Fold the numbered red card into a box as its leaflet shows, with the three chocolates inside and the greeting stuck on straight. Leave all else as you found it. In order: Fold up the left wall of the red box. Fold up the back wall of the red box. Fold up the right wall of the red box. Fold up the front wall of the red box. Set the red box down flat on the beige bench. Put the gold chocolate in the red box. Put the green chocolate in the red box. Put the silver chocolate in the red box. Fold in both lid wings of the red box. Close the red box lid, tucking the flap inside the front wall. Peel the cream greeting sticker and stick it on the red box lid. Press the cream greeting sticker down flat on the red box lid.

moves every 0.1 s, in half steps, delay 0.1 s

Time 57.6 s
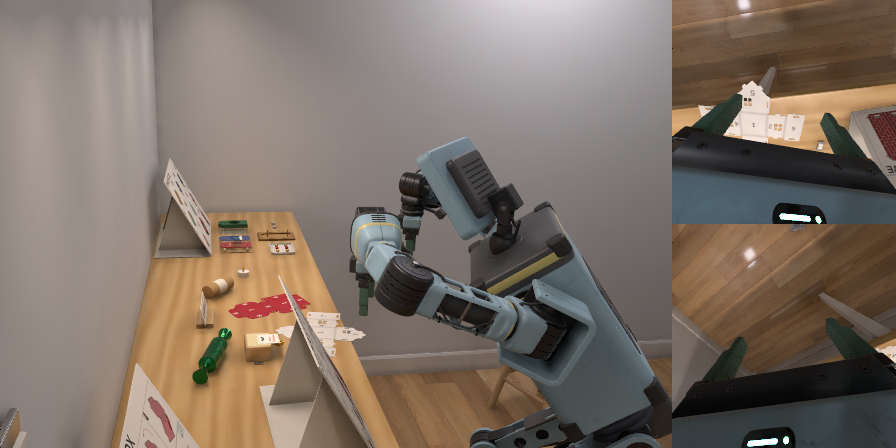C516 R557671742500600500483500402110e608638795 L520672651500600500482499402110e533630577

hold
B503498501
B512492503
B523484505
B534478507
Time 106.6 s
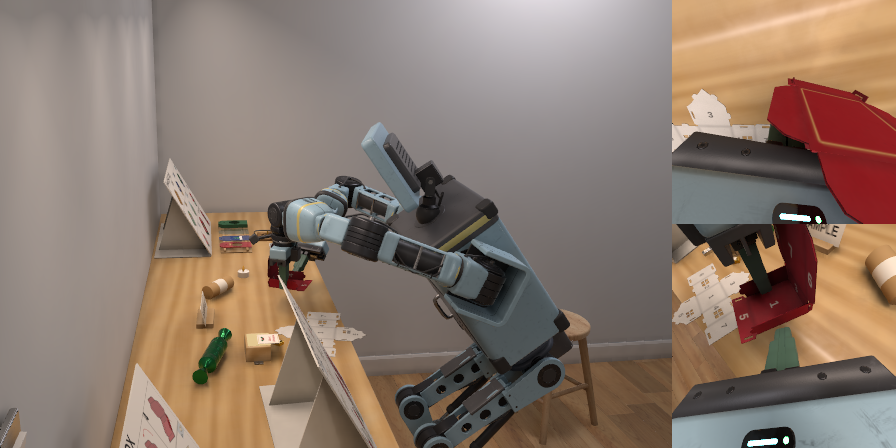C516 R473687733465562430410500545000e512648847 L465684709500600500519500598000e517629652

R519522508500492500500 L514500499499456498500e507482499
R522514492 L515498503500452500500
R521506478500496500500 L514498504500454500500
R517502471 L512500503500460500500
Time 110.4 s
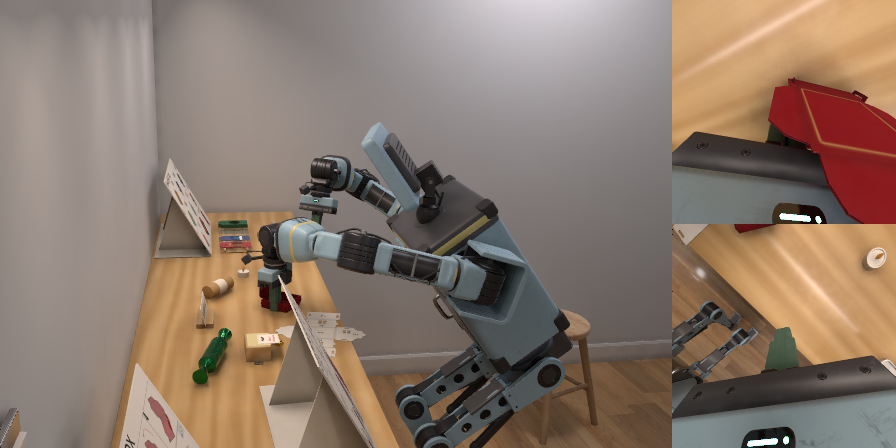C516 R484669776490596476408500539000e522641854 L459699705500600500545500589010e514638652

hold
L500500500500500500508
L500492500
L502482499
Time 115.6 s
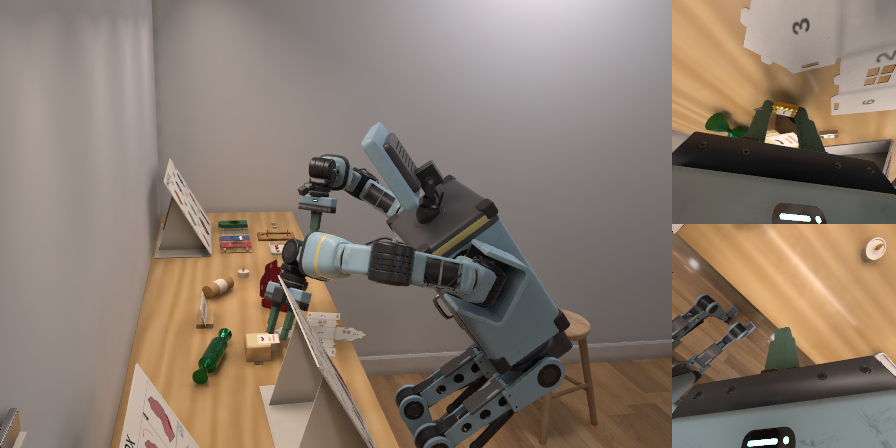C516 R484669777490597477408500539000e522641854 L464693652475590464583500444034e531632618

L497462551504532492500
L497474577505548491500
L495478596508562491500
L495482612508574491500
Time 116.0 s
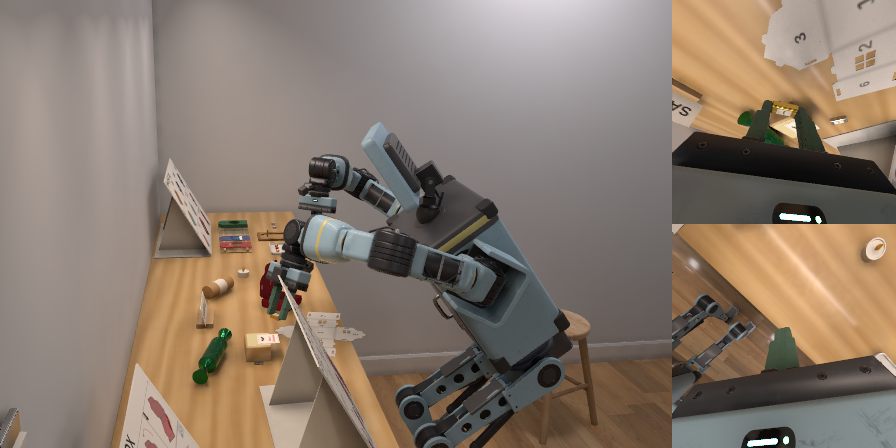C516 R484669777490597478408500539000e522641854 L463684662473592472568498427034e530627622

L494486623507580497500
L495496627506584501500e476508534
L495506625505582506500e475514536
L494512617505576509500e473522534
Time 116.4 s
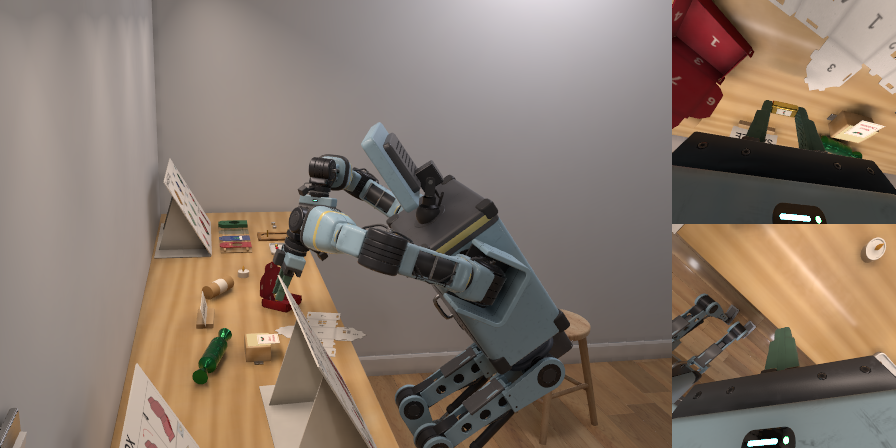C516 R484669777490597478408500539000e522641854 L462681688466594495516500401034e525629629

L496518603504568512500e475526530
L495518583503556513500
L498518561502542512500
L498512532501522507500
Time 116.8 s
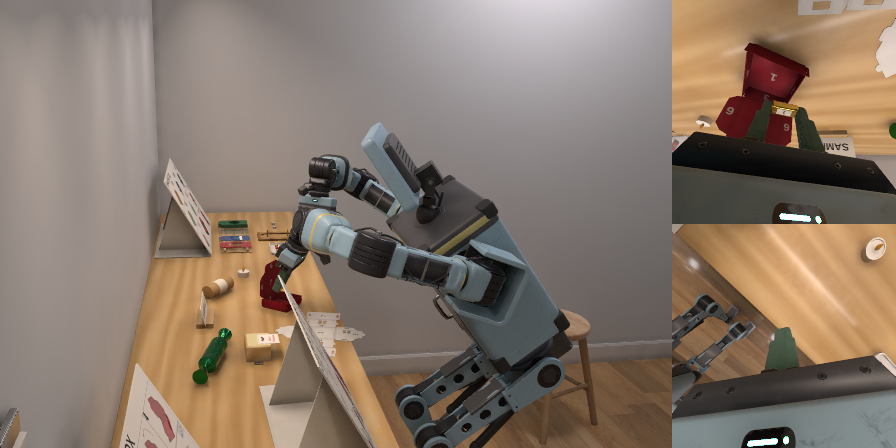C516 R484669777490597478408500539000e522641854 L461684711462591515465501406034e520634636

L500506510
hold
hold
hold
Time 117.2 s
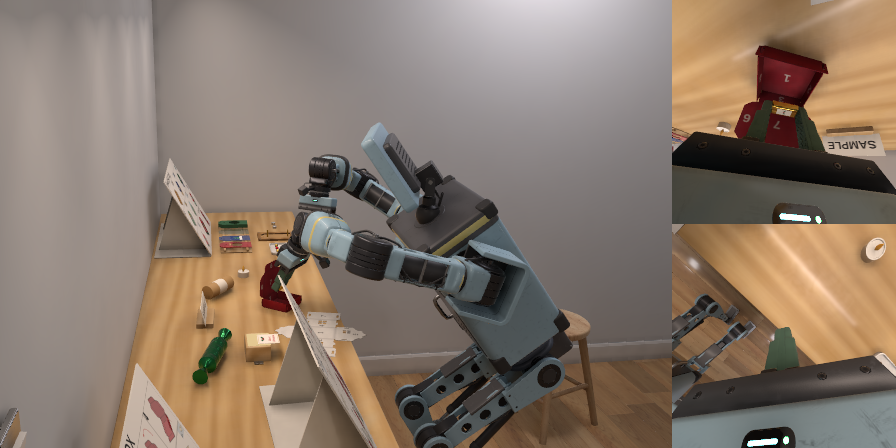C516 R484669777490597477408500539000e522641854 L461686715461590519456500410034e519635637

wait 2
L499522506500502500500
L496544511500504500500
L494548512
L493534508
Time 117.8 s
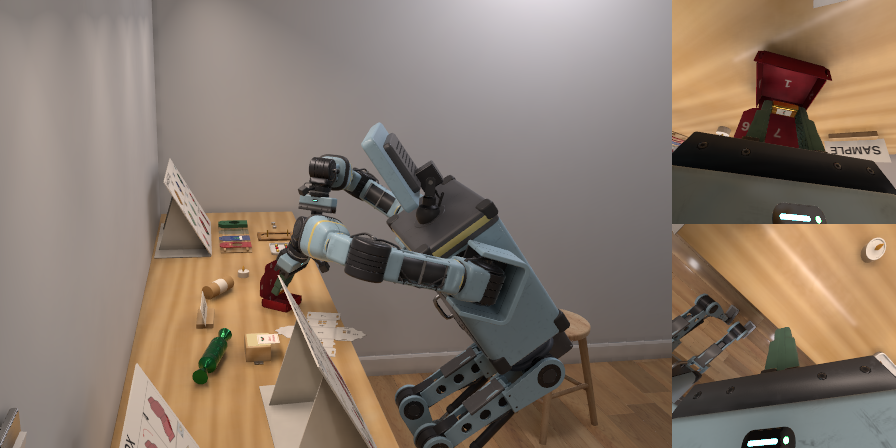C516 R484669777490597478408500539000e522641854 L460692716461590520454500411034e518639638

L493524503
L490518503
L491512505
L491508505
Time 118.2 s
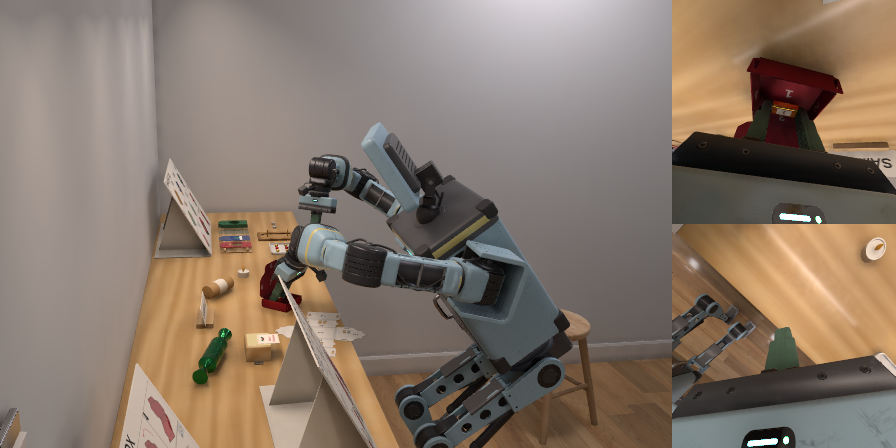C516 R484669777490597478408500539000e522641854 L458697717461590520454500411034e517641639

L494506502
L496504501
hold
L498500501500500500510
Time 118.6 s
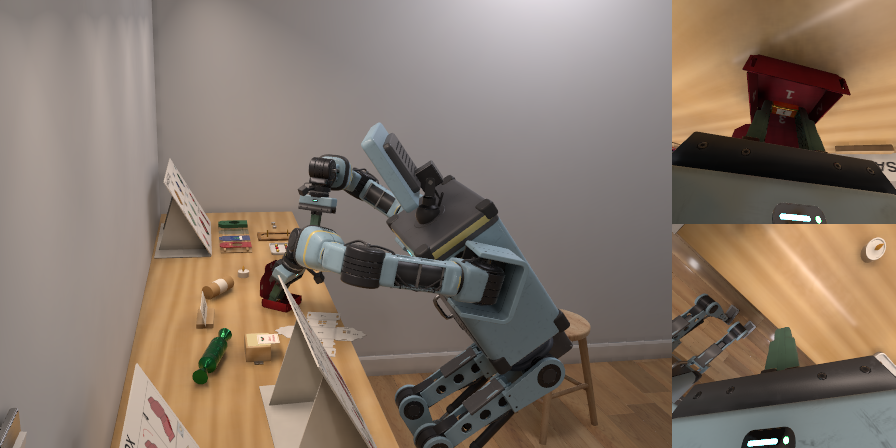C516 R484669777490597478408500539000e522641854 L457698718461590520454500411034e516642640

hold
L501500502500500500506
hold
L502496499
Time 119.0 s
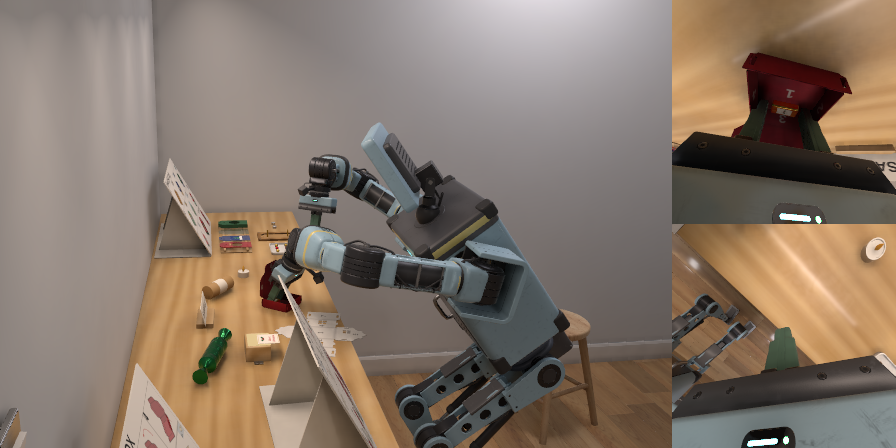C516 R484669777490597477408500539000e522641854 L457698718461590520454500411042e516642641

L505488496
L511478494
L529454485
L547436472e525458464
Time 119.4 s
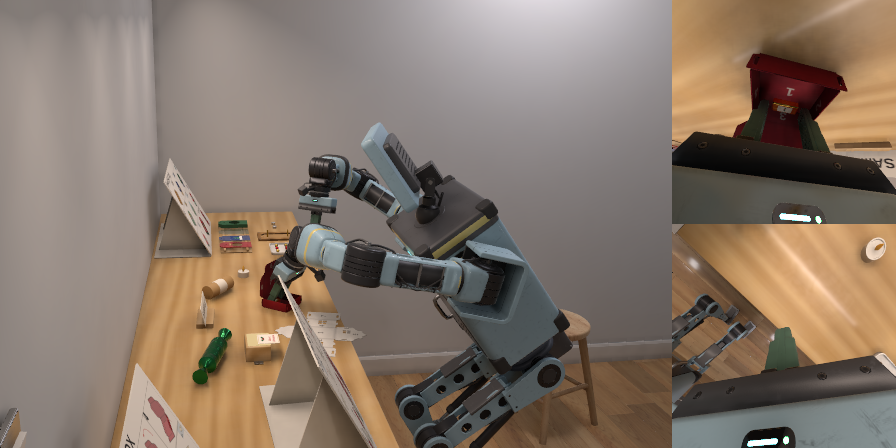C516 R484669777490597477408500539000e522641854 L459695717461590520454500411042e518639638

L549444466502494499500e529462459
L544464462505488496516e529474456
L540478457507480492500
L541478455510472490500
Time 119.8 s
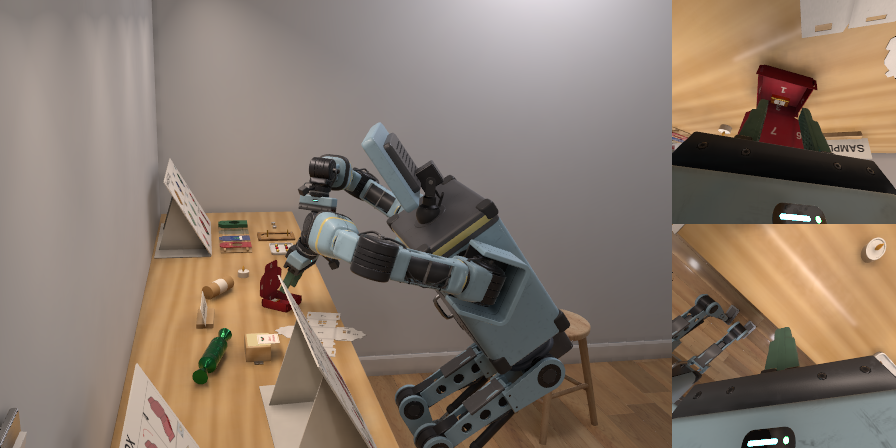C516 R484669777490597477408500539000e522641854 L468685711461590520459502409051e523634630

L541478452514462486500
L540478450517452483500
L540482447518442481500e536486458
L540482445519436479500e538484462
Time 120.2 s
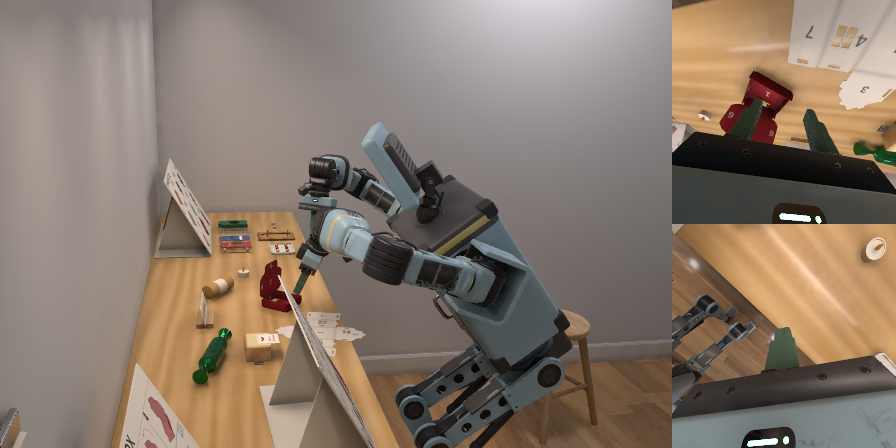C516 R484669777490597477408500539000e522641854 L477680700464591519486514402058e529631620

L539484443520430477500
L538484442520424477500e533508458
L538484442520418477500e533512458
L536486440520414477500e536508461
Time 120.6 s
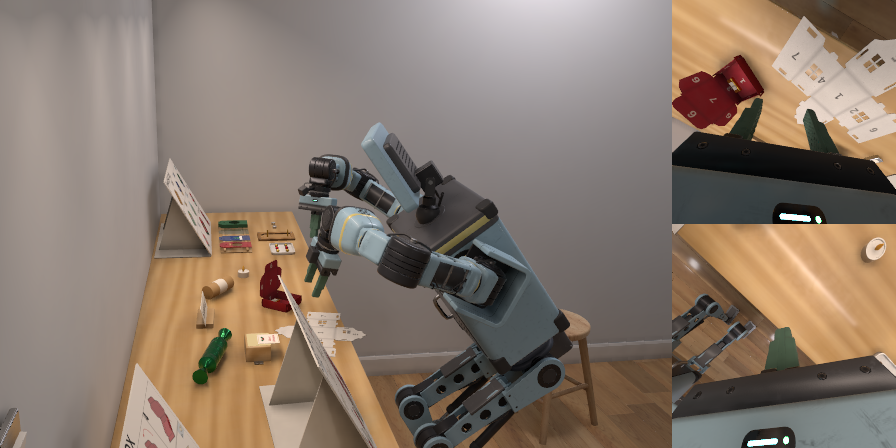C516 R484669777490597477408500539000e522641854 L487676686471594515548528417058e539631609

L536488443520410477500e532514464
L533488442518406478500
L533490442515404477500e533512468
L533488442515402477500e530514473
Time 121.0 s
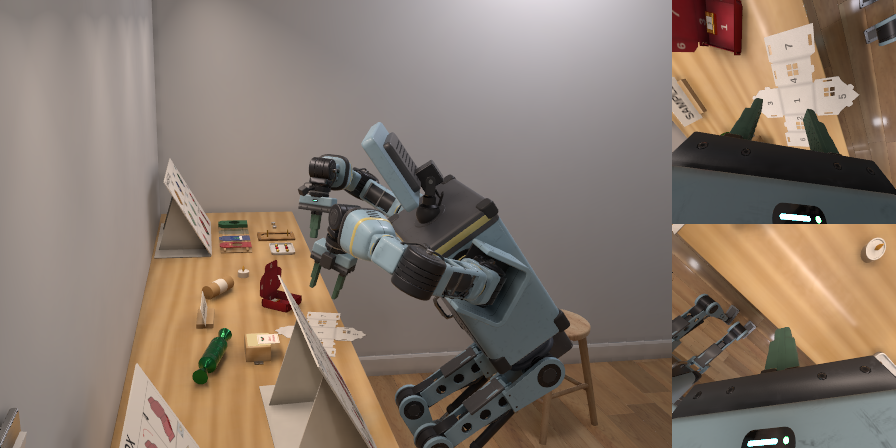C516 R484669777490597477408500539000e522641854 L495673673478597511593524472058e547633602

L532490444512402480500e534504475
L529490446511404481500e537496478
L528492449509406482500e531504481
L527492450507408484500e526512482
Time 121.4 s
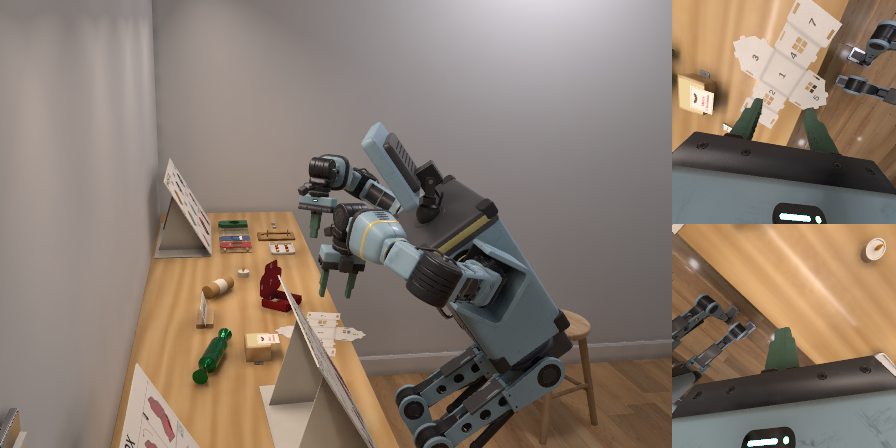C516 R484669777490597477408500539000e522641854 L502671661486599507589510544058e555634596

L524494453503412485500
L521494455502416486500
L522494460501420489500
L520496464500426490500
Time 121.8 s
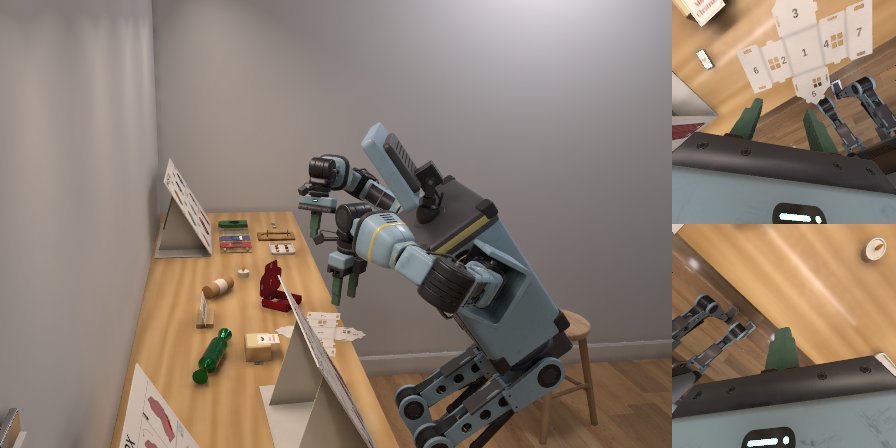C516 R484669777490597477408500539000e522641854 L506669652492600504551501586058e559635594

L517496466498436491500e522492492
L513496472499444493500
L512496477499452496500
L509498482499462496500
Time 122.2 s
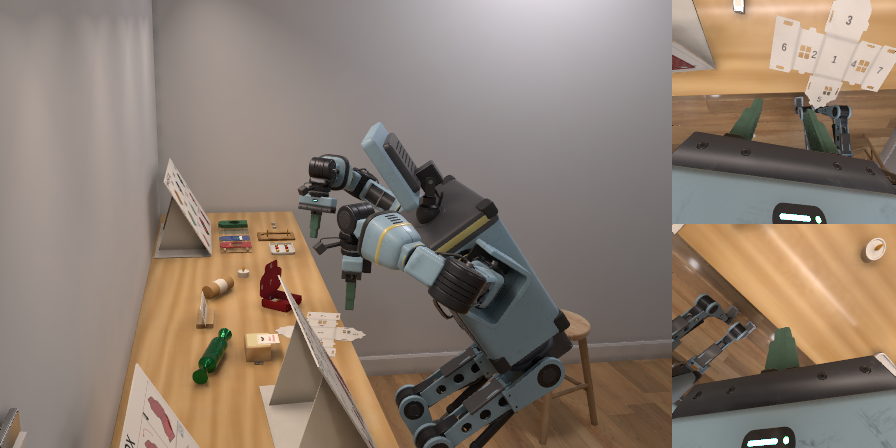C516 R484669777490597477408500539000e522641854 L510668645498600501503499600058e564635592

L506500488497474497500
L504500492497484497500
L502500496
hold
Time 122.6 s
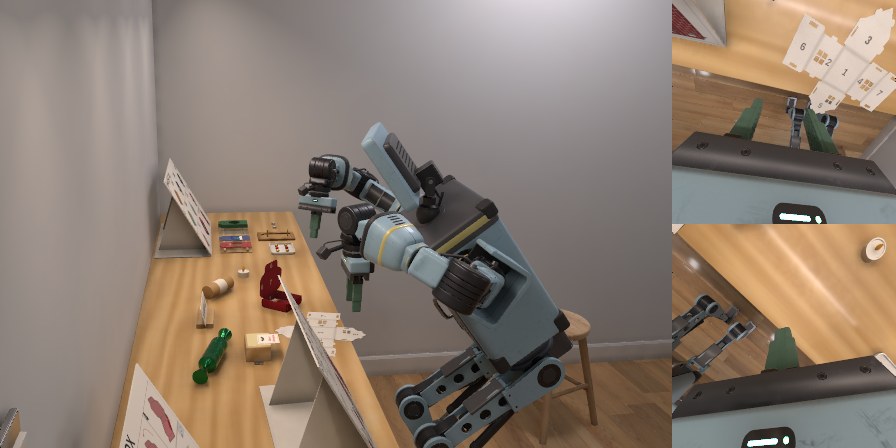C516 R484669777490597477408500539000e522641854 L512668642500600500481500598058e565635591

L500500500500500500500
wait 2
R500496500 L500494500
R500486500e493502498 L500486500e494502499
R502474499e492498496 L500476500e492498499
R500468500e493490495 L500468500e492490499
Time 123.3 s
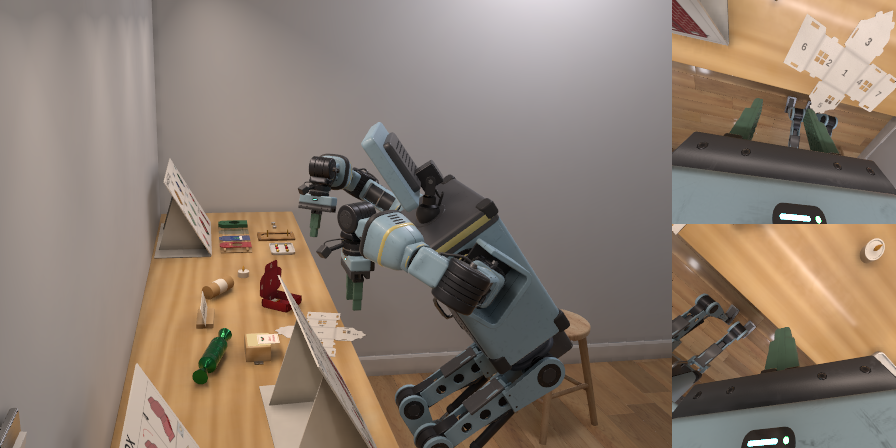C516 R484667777490597477408500539000e521641853 L512666642500600500480500598058e564635591

R500462500e493482495 L500460500e493482501
R500454500e495474494 L501452502501500502500e494476502
R500452500e495472494 L500452500e494474502
R500454500498500501500e496470495 L500454500e495470504
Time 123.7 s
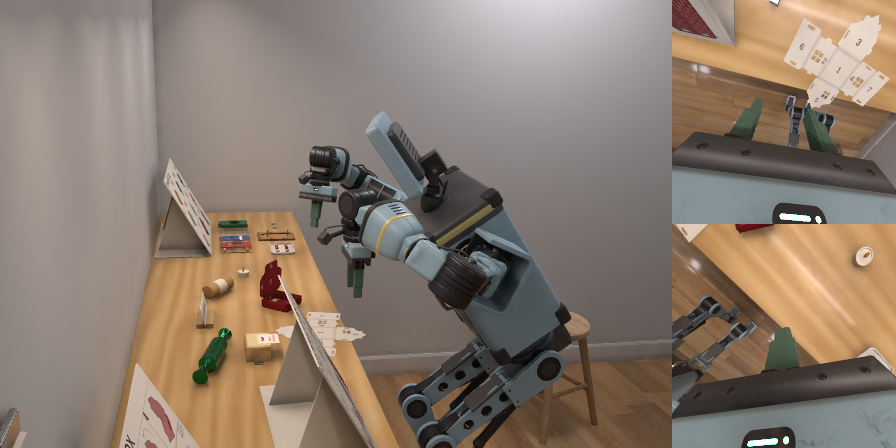C516 R484659777490597477408500539000e520637852 L512657642500600500480500598058e563631592

R500456500e499468496 L500456500e495468504
R500454500e498466494 L500454500e495466504
R500454500e497464493 L500456500e498464504
R500456500e498466494 L500456500e498466504
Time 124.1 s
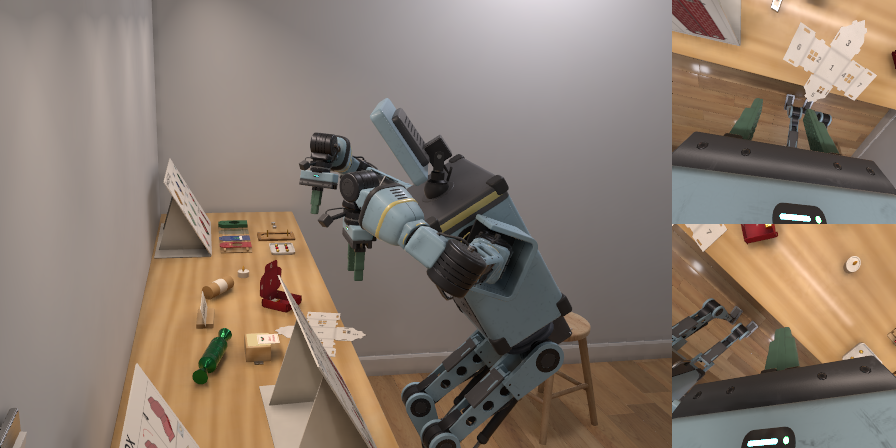C516 R484647777489597477408499540000e519628851 L512646642499600500480500598058e562622593

R500462500e499470496 L500462500e498470504
R500468500e499474496 L500468500e498474501
R500462500501500502500e499468496 L500464500498500501500e500470503
R500462500e499468496 L500462500e500468503
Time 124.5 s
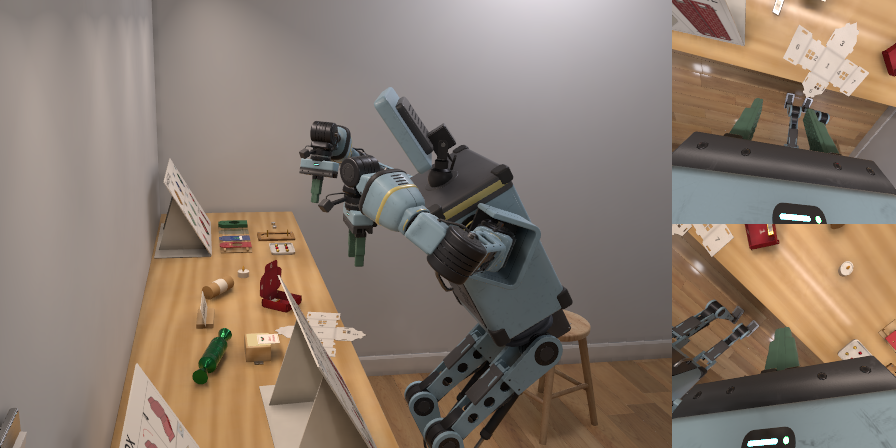C516 R484639777489597477408499539000e519621850 L512637642499600500480500598058e562615593

R502462499e500466497 L502462499e500468503
R502456499e502460496 L500456500e501462502
R500454500e503458497 L500454500e501458504
R500452500e505458496 L500452500e502456506
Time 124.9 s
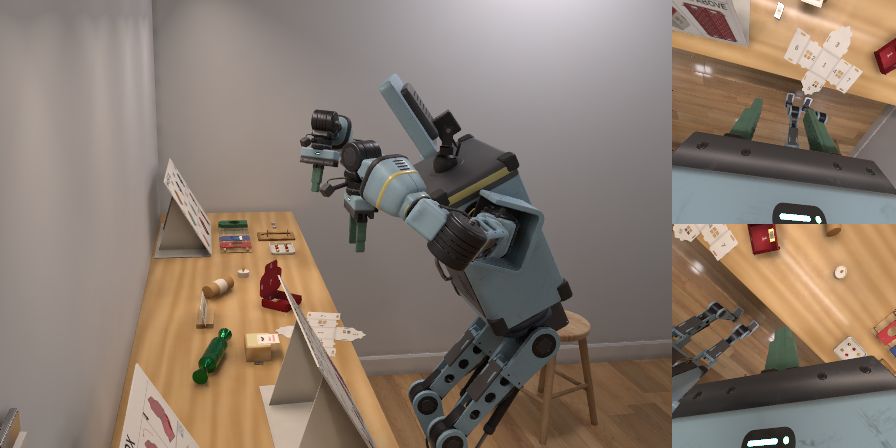C516 R484629777489597477408499539000e519613849 L512628642499600500480500598058e562607594

R500454500e505460496 L500454500e502460506
R500462500e506464498 L501462502e504464505
R500460500e507462497 L501460502e507462505
R502454499e509456495 L500454500e508456507
